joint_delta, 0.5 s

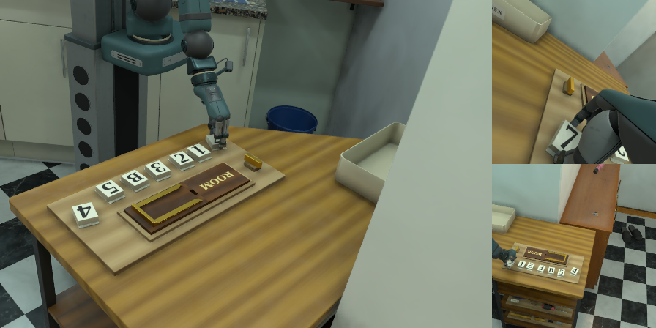R joints 33 20 137 -15 7, 442 -224 32, 6 5 -100, 79 -62 2, 28, tips 15 15 124, 15 71 125, 7 44 72. Torso joints 558. Camera 913 -1145 660, -32 77 -56, 88 46 14

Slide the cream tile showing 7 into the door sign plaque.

R510468473555477485t501509499i501492499m500500494
